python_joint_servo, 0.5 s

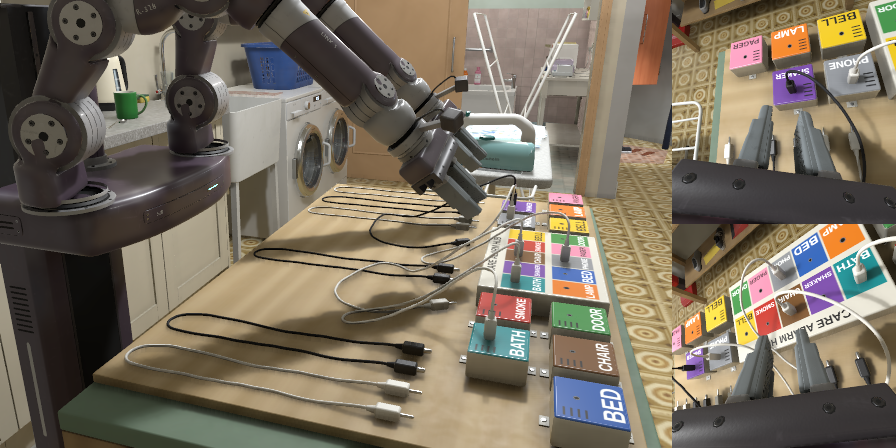R joints -21 25 34 73 -56 3 -88, 628 26 130, 69 23 -69, -10 -91 -40, 26. L joints 13 5 57 71 63 1 84, 603 310 134, 71 15 -69, -18 -90 -39, 26. Torso joints 681. Base. Camera 701 -860 390, -30 90 -32, 95 32 0
right.servo_j([-0.375, 0.431, 0.596, 1.280, -0.976, 0.044, -1.542])
right.gripper.move(0.026)
left.servo_j([0.225, 0.089, 0.987, 1.242, 1.108, 0.016, 1.461])
left.gripper.move(0.026)
torso.move(0.681)
base.move(0.000, 0.000, 0.000)

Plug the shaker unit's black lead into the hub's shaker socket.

right.servo_j([-0.187, 0.283, 0.416, 1.764, -0.779, -0.247, -0.991])
left.servo_j([-0.056, 0.165, 0.520, 1.792, 1.087, -0.311, 0.833])
